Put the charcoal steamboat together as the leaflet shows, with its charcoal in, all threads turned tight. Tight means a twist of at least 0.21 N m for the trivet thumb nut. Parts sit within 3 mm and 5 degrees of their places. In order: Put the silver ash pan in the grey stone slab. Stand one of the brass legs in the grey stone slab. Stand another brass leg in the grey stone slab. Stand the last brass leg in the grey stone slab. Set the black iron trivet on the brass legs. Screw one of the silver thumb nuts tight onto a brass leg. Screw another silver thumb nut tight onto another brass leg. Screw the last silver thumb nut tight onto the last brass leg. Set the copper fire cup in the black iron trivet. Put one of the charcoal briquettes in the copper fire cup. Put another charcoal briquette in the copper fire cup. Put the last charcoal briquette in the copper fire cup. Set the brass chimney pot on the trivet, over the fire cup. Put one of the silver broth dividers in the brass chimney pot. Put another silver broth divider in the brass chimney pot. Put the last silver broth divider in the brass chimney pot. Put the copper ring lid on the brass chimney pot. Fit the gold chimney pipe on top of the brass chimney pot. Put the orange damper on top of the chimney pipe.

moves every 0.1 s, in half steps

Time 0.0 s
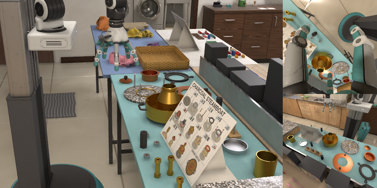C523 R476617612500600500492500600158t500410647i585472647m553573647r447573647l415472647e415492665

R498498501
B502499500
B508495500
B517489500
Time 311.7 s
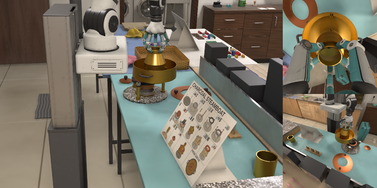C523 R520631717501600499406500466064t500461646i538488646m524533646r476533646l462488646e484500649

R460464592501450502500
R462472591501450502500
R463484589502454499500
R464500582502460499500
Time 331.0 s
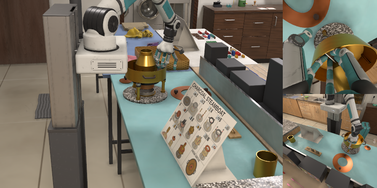C523 R532666746479598498403479485069t500417646i513496646m513518650r487518650l486496647e504542678

Rt500499500i502498501
Rm499499498l501500500
Rm499498498r501499498
R499496498r501499498
R504476498i500498500
R511456495500502500500
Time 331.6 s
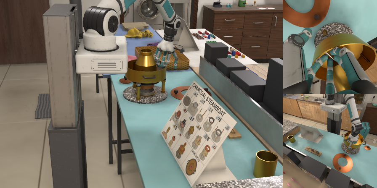C523 R533663746480598498403479485066t500417646i514494647m512516647r489516647l487496647e504541677

R523448478499508498500i499499500
R537458454497516499500i499501500
R558472426497530497500
R575488404498540494500
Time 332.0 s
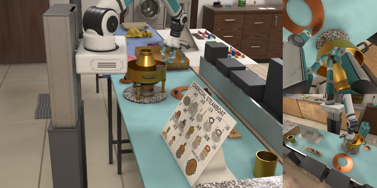C523 R541656737481598499402481498066t500417646i513495647m512516647r489516647l487496647e506533671

R582498393498544494500i500501500
R581506391498546494500m500501499
R579510392498548494500
R579512392498548496500
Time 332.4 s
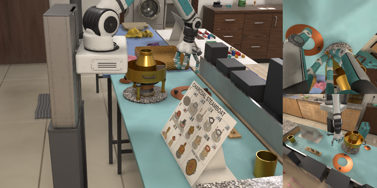C523 R561658712485599504408485535066t500417646i513496647m511516646r489516647l487496647e514527659

R578514390498548496500
R578516390498548496500
R577518393498548496500
R577522393499548498500
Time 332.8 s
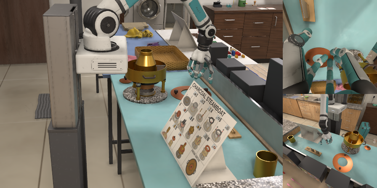C523 R579662690489599508426486566066t500417646i513496647m512517646r489516647l487496647e523526648

R577524393501548497500
R577526393501548497500
R575530393502548499500
R576534395502546499500
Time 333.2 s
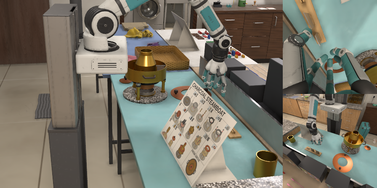C523 R596668667493599513454485587066t500417646i513496647m512517646r489516647l487496647e533531636

R572542397503544501500
R568548403503542501500
R553560424502534499500
R535566449501522497500
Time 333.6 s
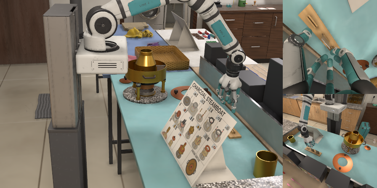C523 R609680649496599516479483596066t500417646i513496647m512517646r489516647l487496647e542542625

R515558474501512497500
R503540492
R497520499
hold
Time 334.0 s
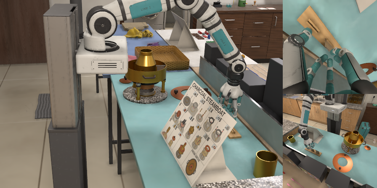C523 R610688647498599517482483597066t500417646i513496647m512517646r489516647l487496647e545550624

hold
hold
hold
R497512497501498502500
R495526498
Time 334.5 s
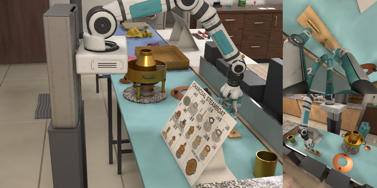C523 R610690647497598517482483597066t500417646i513496647m512517646r489516647l487496647e545551624

R495530498
R497522499
R497512497
hold
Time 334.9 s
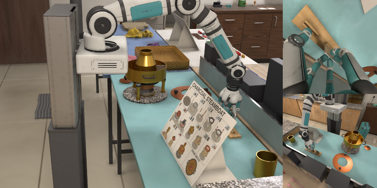C523 R610694647496598517482483597066t500417646i513496647m512517646r489516647l487496647e546555624

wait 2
Rt500510501i496501500m498496500r502496500l504501500
hold
Rt500510501i495502499m498496500r502496500l505502499
Rt500509499i494502497m497496500r503497500l507502497
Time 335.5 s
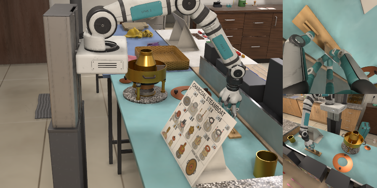C523 R610694647497598517482483597055t500426647i510497647m510513647r490513647l490497647e546555624

Ri494502497r503497500
Ri494502497m497497499r503497499l507502496
Ri493502497m497497500r503496500l508503496
Rl508503495
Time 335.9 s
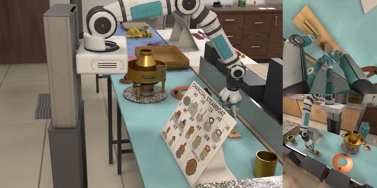C523 R610694647497598517482483597048t500433646i508497646m509512647r492511648l493497646e546555624

Ri493503496m497497499l508504494
Ri491503494r504494497l509504494
hold
hold
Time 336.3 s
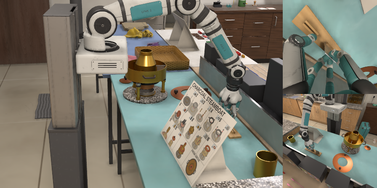C523 R610694647497598517482483597047t500433646i508498646m508511648r492510649l493498645e546555624

R497474499
R496448502i494502497
R488420507500504500500i492503495
R470406517500510500500
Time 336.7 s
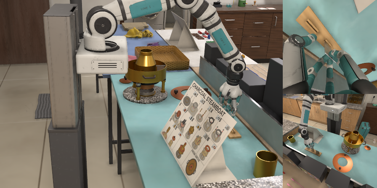C523 R609685648497598517483483597046t500433646i508497646m508511648r492510649l493498645e544547624

R443406534501518502500i491503494
R419418550501524502500
R404430561501524502500
R399440565501522502500
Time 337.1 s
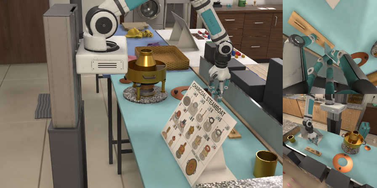C523 R594667658499598518498482598047t500433646i508498646m508511648r492510649l493498645e532526628

R395448567501520502500
R395452567501520502500
R396454568503518501500
R394456569503516501500
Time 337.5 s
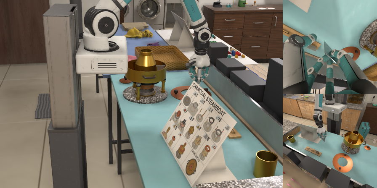C523 R572657673502598518513482598046t500433646i508498646m508511648r492510649l493498645e518512635

R392458568503516501500
R392462568503514501500
R392464568503514501500
R393466570503512501500
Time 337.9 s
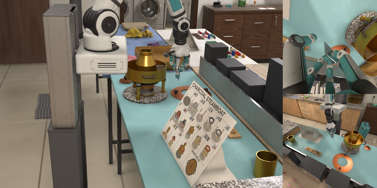C523 R549649688504598519524481595046t500433646i508498646m508511648r492510649l493498645e502503640

R391468571503512501500
R391470571502512499500
R391472571502510499500
R391474571503510501500
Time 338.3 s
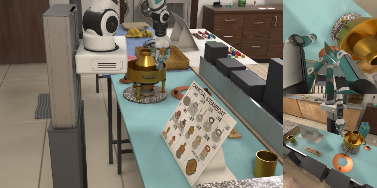C523 R526643704507598519531480593046t500433646i508498646m508511648r492510649l493498645e488499644

R392480568503512501500
R397486566503510501500
R415500556
R435516542502500499500
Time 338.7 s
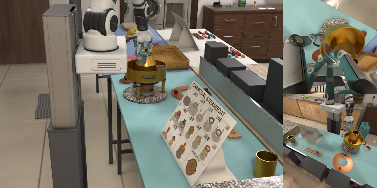C523 R505641718508598520537479590046t500433646i508498646m508511648r492510649l493498645e478498648

R465528521
R487532505
R499520498501500502500
R501506497
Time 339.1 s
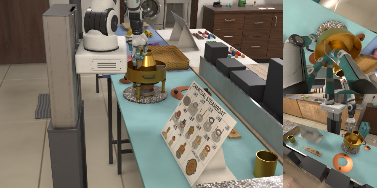C523 R500647721508598520537478591046t500433646i508498646m508511648r492510649l493498645e477501654

hold
hold
hold
hold
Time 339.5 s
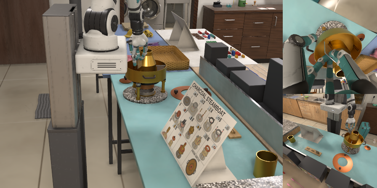C523 R500647721508598520536478591046t500433646i508498646m508511648r492510649l493498645e477501654

hold
R501498497
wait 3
R500500500
R503502501498498501500
R502506499
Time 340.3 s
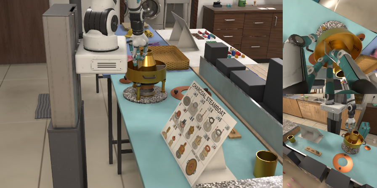C523 R501647721508598520536478591046t500433646i508498646m508511648r492510649l493498645e477502654

R499508498
R499508498
R499506498
R501506497
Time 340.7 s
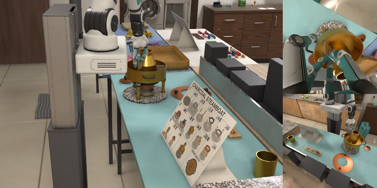C523 R501649721507598519536479591046t500433646i508498646m508511648r492510649l493498645e478503656

R499508498
R499508498
R499508498
R499508498
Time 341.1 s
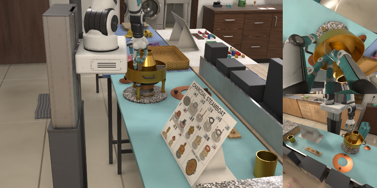C523 R501652721507598519536479591046t500433646i508498646m508511648r492510649l493498645e479504657

R499508498
R499508498
R501508497
R501506497
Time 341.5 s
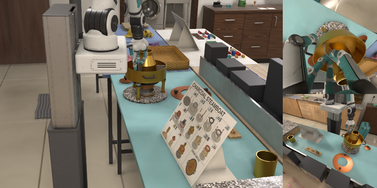C523 R501654721507598519536479591046t500433646i508498646m508511648r492510649l493498645e479505659

hold
hold
hold
R498514496
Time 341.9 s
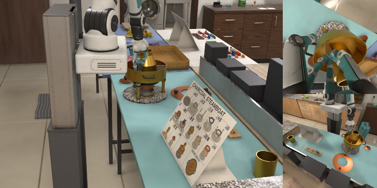C523 R501654721507598519536479591046t500433646i508498646m508511648r492510649l493498645e479505659

R499530498
R499540498
R499540498
R499534498
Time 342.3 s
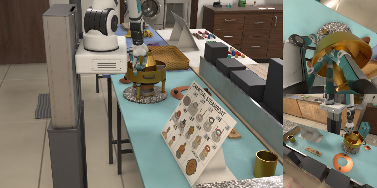C523 R501662721507598519536479591046t500433646i508497646m508511648r492510649l493498645e481510664

R499528498
R499516498
hold
hold
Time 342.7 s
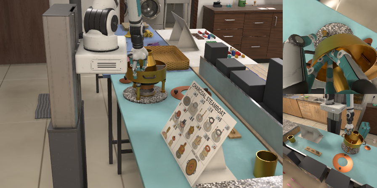C523 R501666721507598519536479591046t500433646i508498645m508511648r492510649l493498645e482513667

Rt500494500i504499500m503504500r498504500l496499500
hold
Ri504498500
Rt500495500i504498500m502503500r498504500l496498500
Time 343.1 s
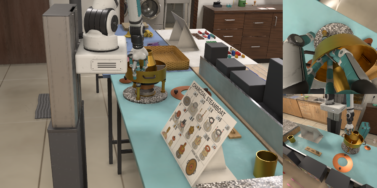C523 R501666722507598519536479591055t500427646i511496645m511514648r490513649l490497645e482513667

Ri504499501r497504500l496498501
Rt500496500i502499501l497499501
Rt500496500i502500502r497503500
Rt500496500r499501499
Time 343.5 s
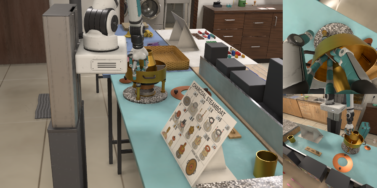C523 R501666722507598519536479591063t500422646i514496647m512516648r488517648l487495646e482513667

Rt500496500i500499501
Rt500496500r501499498
Rt500496500i499499499
Ri498499498
R498494496t500499500
R497476493
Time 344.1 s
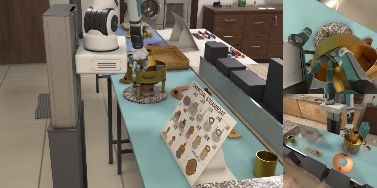C523 R501666721507598519536479591066t500416646i512495645m512516648r488516646l487495646e482513667

R499456487
R509446481500508500500i501500501m500500499
R529446471499520503500i501501501
R563462459497544510500
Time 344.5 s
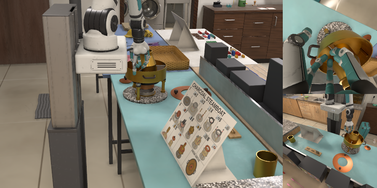C523 R502657719508598519540479589066t500416646i513495646m512516647r488516646l487495646e481505659

R594482451496568512500m500501500
R612498446495582513500
R617506443495586513500
R617512443494586511500l500500501
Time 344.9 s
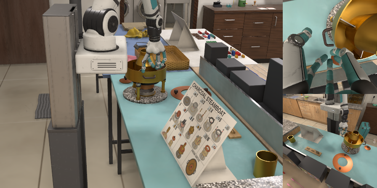C523 R522654708507599513579487559066t500416646i513496646m512516647r488516646l487495646e492506654

R618516445494586507500
R616518446493584505500
R616520446493584503500
R616524446493582503500
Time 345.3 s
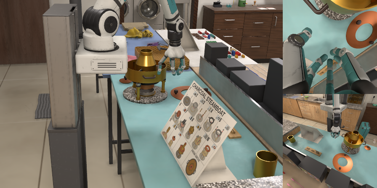C523 R551659695505600503600495493066t500416646i513496646m512516647r488516646l486495647e506512652

R616526446494582500500
R614528447492580497500
R612530447491580495500
R611534450491578495500
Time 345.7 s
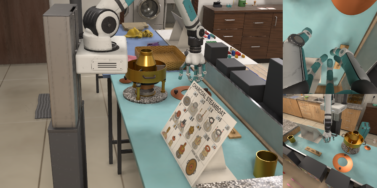C523 R576665684504600494579493438066t500416646i513496646m512516647r488516646l487495647e520524649

R611540450491576495500
R608548452491572493500
R598556455492568490500
R575564467494554490500
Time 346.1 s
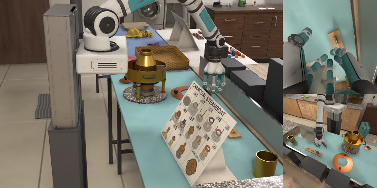C523 R599675673502599486535486408066t500416646i513496646m512516647r488516646l487495647e533542647

R547568478494536492500
R521556489498518494500
R505540496
R498520501
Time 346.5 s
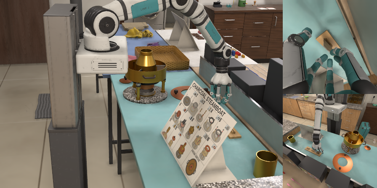C523 R606688670503599483518483403066t500416646i513496646m512516647r488516646l487495647e538555647

hold
hold
hold
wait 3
R497496497
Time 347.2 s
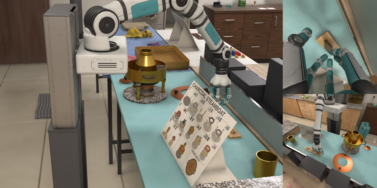C523 R606689670503599483518483403066t500416646i513496646m512516647r488516646l487495647e538556647

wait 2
R497498499
hold
R497500499
R497510497
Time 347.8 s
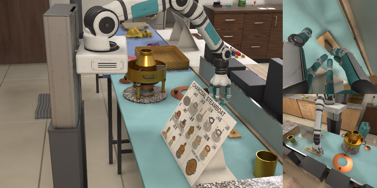C523 R605689670503599483518483403066t500416646i513496646m512516647r488516646l487495647e538555647

R497520497500498500500
R497524497
R497520499
R497510499500500500500
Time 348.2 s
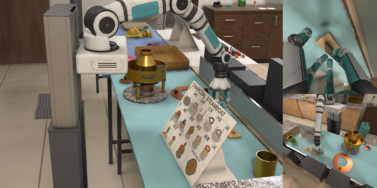C523 R605694670503598483519483403066t500416646i513496646m512516647r488516646l487495647e539559647

hold
hold
hold
Rt500511501i496501500m498496500r503496500l505502499
hold
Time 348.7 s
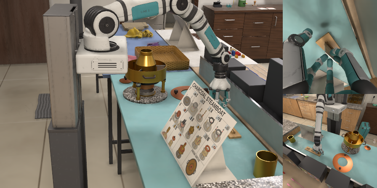C523 R605694670503598483519483403061t500422647i512496646m511515647r489515647l488496647e539560648

Rt500510501i496501500m498496500l505502499
Rt500508500i495502499m497497500r503496500l506502498
Ri494502498m497497500r503496500l505502498
Rt500504499i493502497m497497500l506502497
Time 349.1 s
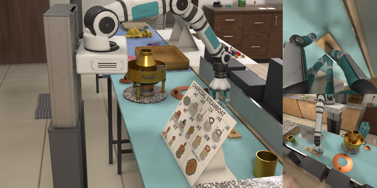C523 R605694670503598483519483403050t500431647i509497647m509512647r492512647l492497646e539560648

Ri492503495m497497499r503496499l508503495
Ri491503494m497497499r503496499l509503494
hold
Rm497497499r503496499
hold
Rm497497499
R499494498
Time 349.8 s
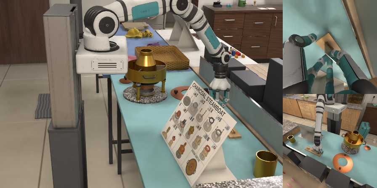C523 R605694670503598483519483403047t500432647i508498646m508511649r492510649l493498646e539560648

R499476498
R496454500
R487424505i495502497
R476404516500498500500i492503495
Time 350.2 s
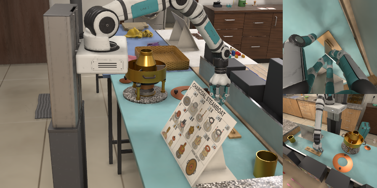C523 R604685671503598483519483403047t500432647i508497646m508511649r492510649l493498646e537552647

R458398535
R436406550500496500500i491503494
R423414560499494498500
R418422564497492499500
